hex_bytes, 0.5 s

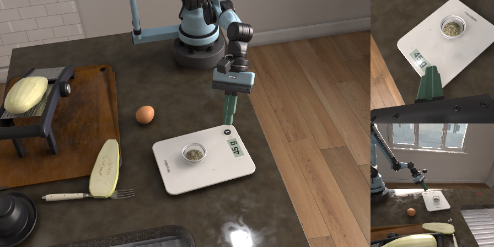R 65 776 772, -16 79 -59, -97 0 26, 0. Camera 839, -4 71 70, 100 5 0

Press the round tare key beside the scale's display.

81980078C800800800FF2
